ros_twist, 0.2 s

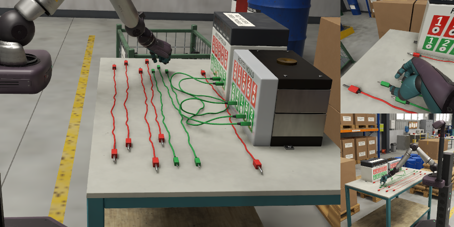R 561 391 46, 0 57 -82, 100 0 -1, 12, tips 15 28 125, 15 66 125, 6 43 74, -10 40 66, -21 39 60. Base. Camera 357 -1601 574, 12 93 -36, 99 -11 5

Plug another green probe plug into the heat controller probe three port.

twist: {linear: {x: -0.001, y: 0.021, z: -0.012}, angular: {x: 0.01, y: -0.02, z: 0.00}}
gripper: {position: 0.011}
thumb: {thumb_x: 0.000, thumb_y: 0.000, thumb_z: 0.000}
index: {index_x: 0.000, index_y: 0.000, index_z: 0.000}
middle: {middle_x: 0.000, middle_y: 0.000, middle_z: 0.000}
ring: {ring_x: 0.000, ring_y: 0.000, ring_z: 0.000}
little: {little_x: 0.000, little_y: 0.000, little_z: 0.000}
cmd_vel: {linear: {x: 0.000, y: 0.000}, angular: {z: 0.00}}
